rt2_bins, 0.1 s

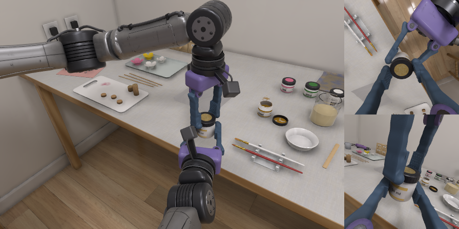R 582 299 112, 38 93 0, 93 -38 0, 38. L 579 296 153, 0 0 -100, -86 -51 1, 43. Camera 453 -128 490, 9 79 -60, 99 -15 -5

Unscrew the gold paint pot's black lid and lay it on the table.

0 128 128 128 128 128 128 183 128 128 130 128 128 130 169
